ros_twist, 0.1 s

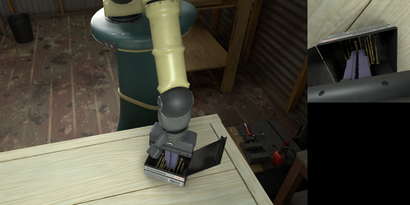R 434 407 900, -1 0 -100, 17 -99 0, 3. Camera 873 609 1520, -66 -39 -64, -51 86 0

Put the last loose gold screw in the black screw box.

twist: {linear: {x: 0.005, y: -0.009, z: -0.005}, angular: {x: 0.00, y: 0.01, z: -0.09}}
gripper: {position: 0.014}
